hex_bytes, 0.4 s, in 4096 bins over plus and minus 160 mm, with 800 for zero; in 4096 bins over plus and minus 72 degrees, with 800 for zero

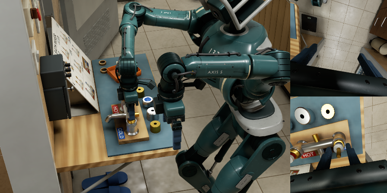R -98 1142 1449, 0 100 0, 18 0 -98, 38. L 39 867 1015, 0 100 0, 19 0 -98, 110. Base. Camera 1263, -2 59 81, 100 4 0

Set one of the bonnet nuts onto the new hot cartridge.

8387575A38008007C6775800800800800800800000800800800
